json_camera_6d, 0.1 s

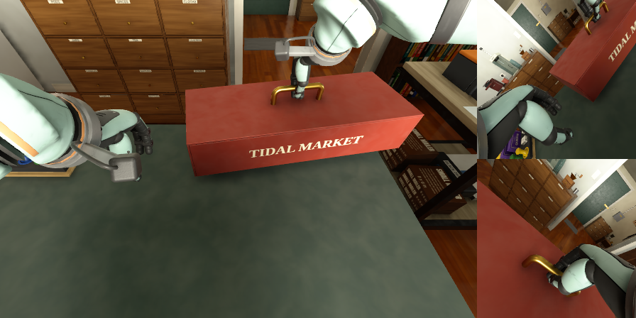R 119 -133 444, 0 66 75, 0 -75 66, 0, tips 12 38 102, 18 42 104, 4 38 103. L -146 3 323, 1 60 80, -1 80 -60, 35, tips 13 -15 104, 18 -63 106, 4 -63 106. Base. Head 0 28. Camera 401, 0 -66 -75
{"right": {"position": [0.119, -0.133, 0.444], "rotation": [-1.000, -0.001, -0.005, -0.003, -0.750, 0.662], "gripper": 0.000, "thumb": [0.012, 0.038, 0.102], "index": [0.018, 0.042, 0.104], "middle": [0.004, 0.038, 0.103]}, "left": {"position": [-0.146, 0.003, 0.323], "rotation": [1.000, 0.003, -0.011, -0.009, 0.801, -0.599], "gripper": 0.035, "thumb": [0.013, -0.015, 0.104], "index": [0.018, -0.063, 0.106], "middle": [0.004, -0.063, 0.106]}, "base": [0.000, 0.000, 0.000], "head": [0.002, 0.488]}

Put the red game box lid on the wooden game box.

{"right": {"position": [0.119, -0.143, 0.433], "rotation": [-1.000, 0.000, -0.004, -0.003, -0.750, 0.661], "gripper": 0.000, "thumb": [0.018, 0.067, 0.083], "index": [0.016, 0.020, 0.092], "middle": [0.005, 0.027, 0.096]}, "left": {"position": [-0.146, 0.003, 0.323], "rotation": [1.000, 0.003, -0.011, -0.009, 0.801, -0.599], "gripper": 0.035, "thumb": [0.013, -0.016, 0.104], "index": [0.018, -0.063, 0.106], "middle": [0.004, -0.063, 0.106]}, "base": [0.000, 0.000, 0.000], "head": [0.002, 0.488]}
